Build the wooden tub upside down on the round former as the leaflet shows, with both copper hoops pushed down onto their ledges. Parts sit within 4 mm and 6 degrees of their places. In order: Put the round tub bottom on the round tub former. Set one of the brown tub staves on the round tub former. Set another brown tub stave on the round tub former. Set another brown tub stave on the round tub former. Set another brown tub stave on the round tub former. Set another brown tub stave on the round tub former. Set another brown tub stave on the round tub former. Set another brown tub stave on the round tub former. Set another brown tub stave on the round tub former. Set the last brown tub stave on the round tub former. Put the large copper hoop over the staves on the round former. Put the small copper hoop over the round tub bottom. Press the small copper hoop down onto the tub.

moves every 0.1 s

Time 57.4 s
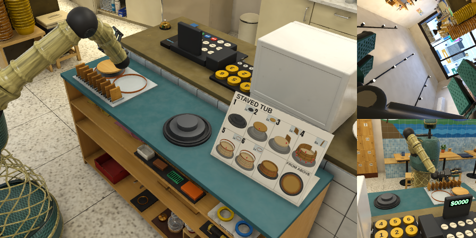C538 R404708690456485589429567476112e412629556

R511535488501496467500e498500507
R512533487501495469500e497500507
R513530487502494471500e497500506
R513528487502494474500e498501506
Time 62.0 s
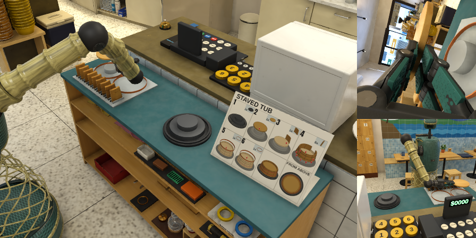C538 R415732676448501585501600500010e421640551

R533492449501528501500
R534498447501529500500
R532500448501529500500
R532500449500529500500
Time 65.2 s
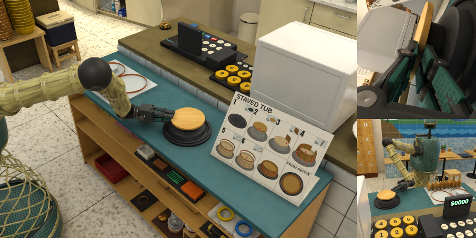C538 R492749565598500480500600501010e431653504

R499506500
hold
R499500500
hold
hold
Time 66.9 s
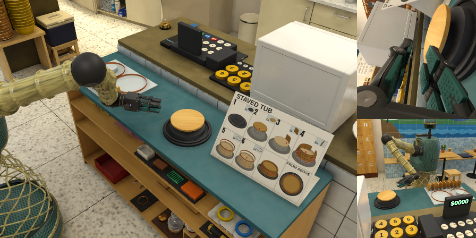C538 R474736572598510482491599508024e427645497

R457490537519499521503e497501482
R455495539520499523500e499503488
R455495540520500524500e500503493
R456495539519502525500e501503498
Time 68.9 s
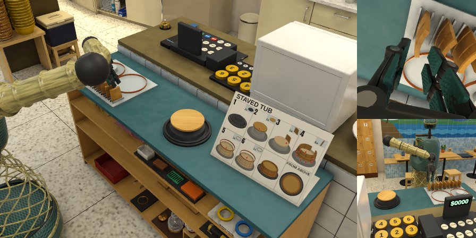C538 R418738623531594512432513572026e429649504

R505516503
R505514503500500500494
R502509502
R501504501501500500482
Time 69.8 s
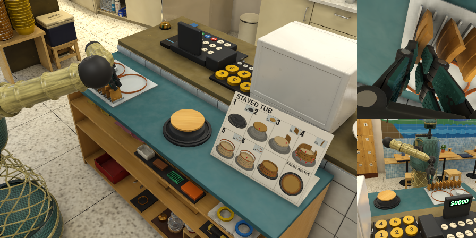C538 R420743624530594513432512572010e431652505

R502473498
R511461490499501500500
R521456480499503500500
R532463470500505500500e495505460
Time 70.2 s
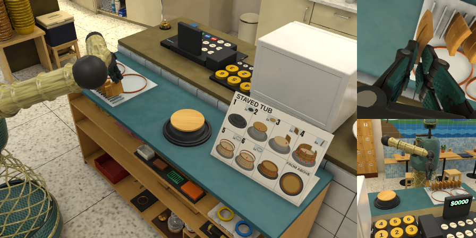C538 R423730621530595512433512573010e428648497

R540475464500506500500e496514456
R545488461500507500500e496519458
R547496459499508499500e497523460
R547500458499508499500
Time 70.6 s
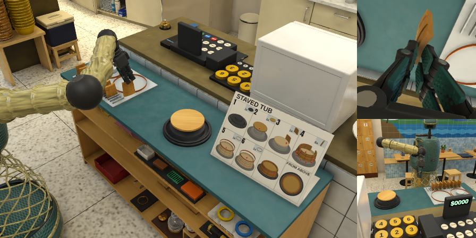C538 R444721603531595509441511580010e427657477

R547501458499508499500
R548501458499507499500
R548500457499507499500
R547500458500508499500
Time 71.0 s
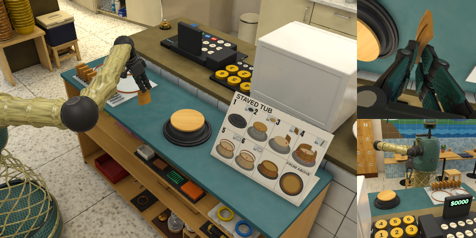C538 R465721584532595506450512586010e424667462

R547500458500508499500
R547501458499508500500
R547500458499508499500
R548500458499507499500
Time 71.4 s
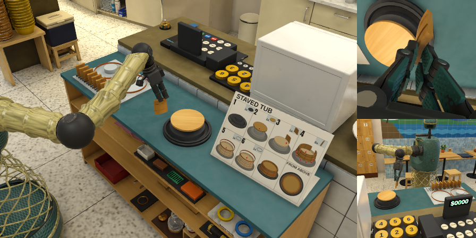C538 R486721565532595502461511591010e421676453

R547500457499507499500
R547500458499508499500
R547500458499508499500
R545501460499507499500
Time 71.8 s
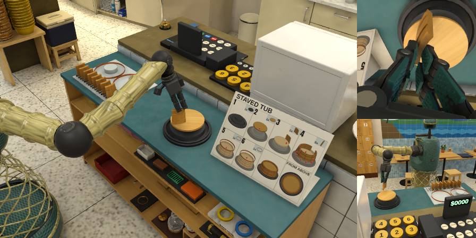C538 R507721546531595498471511595010e420680450

R541504464500506499500
R529512476500505498500e501507500
R516517488e501507500
R505511497e501505500
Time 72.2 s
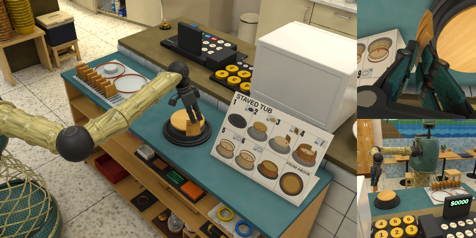C538 R520726535532595497477511597010e420682449

R498500502499500499500
hold
hold
hold
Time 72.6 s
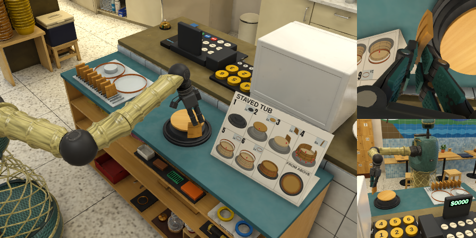C538 R522728534532595496478512597010e420682449

hold
R496498503
R496498504
R496498504
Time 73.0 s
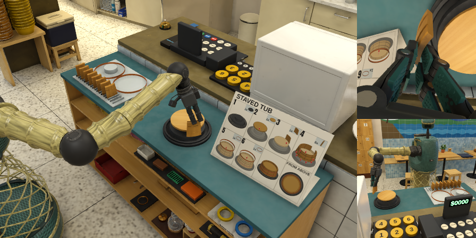C538 R520727535533594496478512597010e420682450

hold
hold
hold
R500511504
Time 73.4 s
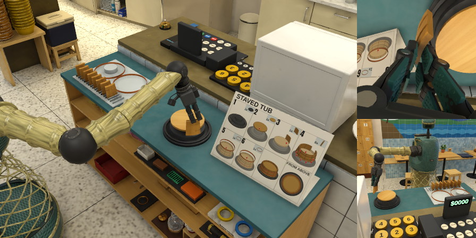C538 R520726536533594496478512597010e420682450

R499521508501499500500
R499526510
R499526510
R499522508501500500500
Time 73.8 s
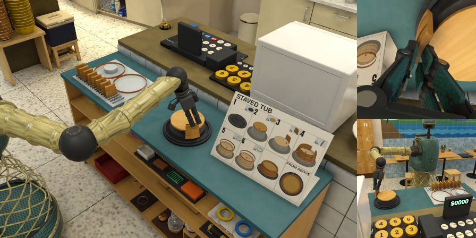C538 R519736540533594496477512597010e421682452

R499518505
R499513503
R499510502
R499506500
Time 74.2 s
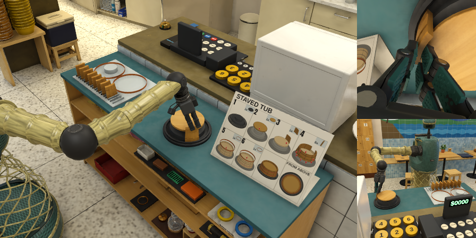C538 R519742542533594497477511597010e422682452

hold
hold
R499503500500500501510
R499503500500500501508
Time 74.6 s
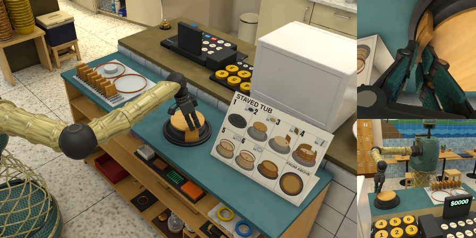C538 R519742542533594497477511597013e422682452

hold
hold
R500492500
R499479501
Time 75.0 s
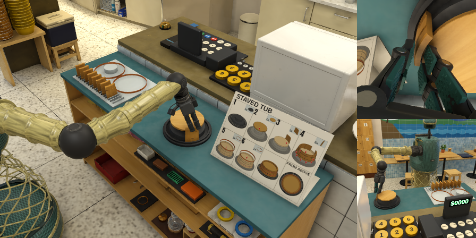C538 R519742541532595497477511597018e422682452

R489474510500498500500
R471480525500496500500
R457489536499494500503
R450494541499494500500
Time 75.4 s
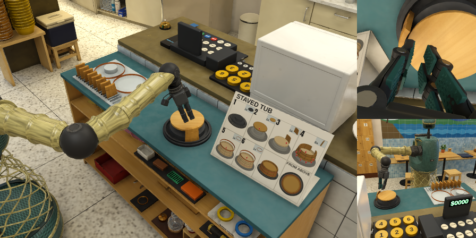C538 R512734548532595499473510596018e421680453

R448497544500494500503
R448498544500493501500
R449498543499493501500
R449499543500493501500e505493513
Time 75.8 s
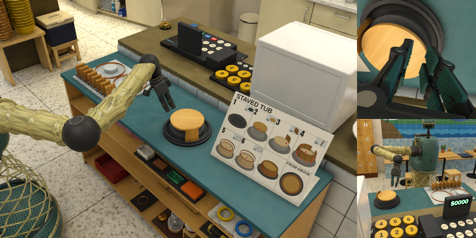C538 R487733568533595501462512592022e423674457

R450501542500493501500e505493513
R452502540500493501503
R453501540500493501500
R454502539501493501500
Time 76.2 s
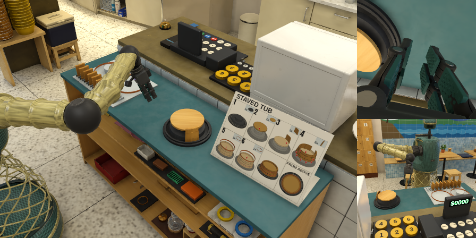C538 R464732587533594504453513587025e426667467

R455503537501493502500
R455503537501493502500
R452500541500493501503e506481536
R449498543500493500500
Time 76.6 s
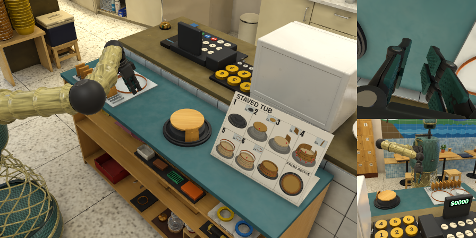C538 R444733604531595508444512582028e428658481

R449498542500493500500
R451499540500493500500
R453502539501493501500
R454505539501494501500e500487547
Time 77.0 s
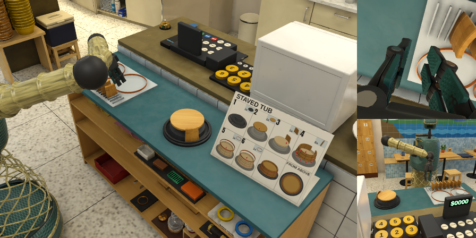C538 R423733622530595511436512576028e429648502

R462510532500495500503
R476517520
R489517509
R496509503501499501500
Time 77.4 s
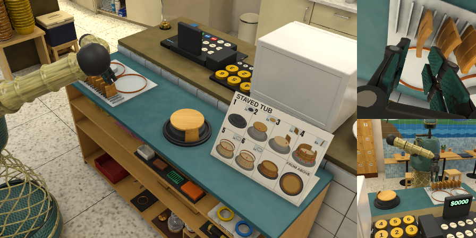C538 R411739631530595511433513573031e429646516

hold
hold
hold
hold
hold
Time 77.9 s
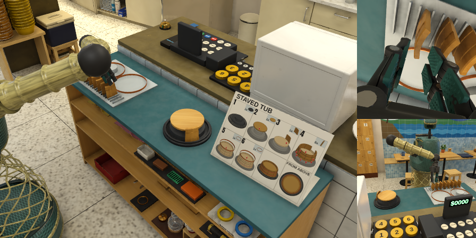C538 R411739632529595512432512572031e429646516

hold
R500500500
R501500499
R502501498
R502502498
